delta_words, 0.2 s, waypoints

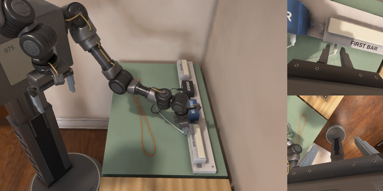R -264 559 569, 0 100 0, -63 0 -78, 110. L 241 1041 837, 26 97 0, 1 0 -100, 30. Base. Camera 1107, 1 69 72, 100 -2 0

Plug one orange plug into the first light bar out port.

R left 1 L left 24 up 25 away 29 ccw 7 B500500500
